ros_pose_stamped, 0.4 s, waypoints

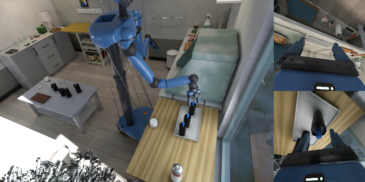R 585 -355 1009, 9 -24 -97, 93 36 0, 68. L 288 541 1050, 57 0 -82, 0 100 0, 94. Base. Camera 318 -1286 1993, -16 73 -66, 99 11 -12
right_pose: {position: {x: 0.5852, y: -0.3547, z: 1.0088}, orientation: {x: 0.560, y: 0.819, z: -0.074, w: 0.104}}
right_gripper: {position: 0.0677}
left_pose: {position: {x: 0.2878, y: 0.5411, z: 1.0504}, orientation: {x: 0.000, y: 0.955, z: -0.001, w: 0.297}}
left_gripper: {position: 0.0940}
base: {forward: 0.0000, left: 0.0000, turn_left: 0.000}

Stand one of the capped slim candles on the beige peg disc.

right_pose: {position: {x: 0.5863, y: -0.3567, z: 1.0004}, orientation: {x: 0.544, y: 0.825, z: -0.086, w: 0.130}}
left_pose: {position: {x: 0.2880, y: 0.5410, z: 1.0504}, orientation: {x: 0.000, y: 0.955, z: -0.001, w: 0.297}}
base: {forward: -0.0001, left: 0.0000, turn_left: 0.000}
